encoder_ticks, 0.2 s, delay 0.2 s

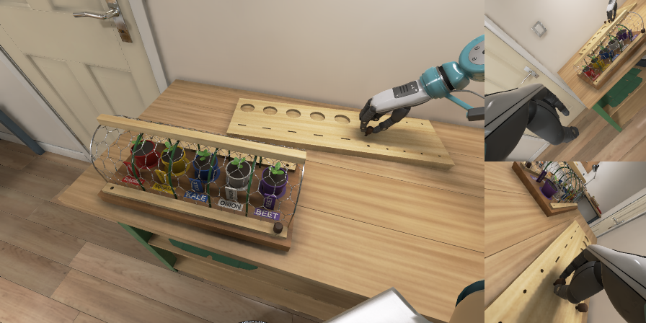R joints 124 94 -110 97 116 -63 -65, 471 -479 45, 15 -9 -98, 53 85 0, 4, tips 15 33 124, 16 60 125, 6 44 70. L joints 117 84 -66 107 111 -88 -11, 448 382 238, 0 0 -100, -77 64 0, 15, tips 15 -25 124, 15 -68 125, 6 -43 74. Torso joints 173. Base. Head -20 50. Camera 201 -26 400, 60 -22 -77, -34 -94 0
3464,3119,798,3150,3372,1334,1303,4,15,33,124,16,60,125,6,44,70,3377,3009,1302,3267,3312,1048,1925,15,15,-25,124,15,-68,125,6,-43,74,173,0,0,2048,1820,2618

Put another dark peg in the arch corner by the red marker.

3487,3114,855,3160,3360,1270,1356,0,16,40,122,17,53,124,6,44,66,3377,3009,1302,3267,3312,1048,1925,16,16,-26,124,16,-68,126,6,-43,74,173,0,0,2048,1821,2617
